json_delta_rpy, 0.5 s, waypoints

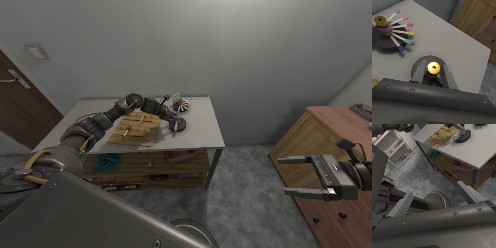R 381 -202 247, -6 83 -56, 97 -9 -24, 110. L 661 299 86, 55 -49 -67, -66 -75 0, 37. Camera 126 29 630, 65 25 -72, 36 -93 0

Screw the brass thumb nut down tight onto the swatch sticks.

{"right": {"position": {"x": 0.0, "y": 0.1, "z": 0.0}}, "left": {"position": {"x": 0.7, "y": -1.3, "z": 3.4}, "rotation": {"roll": 8.2, "pitch": 8.9, "yaw": 4.1}}}
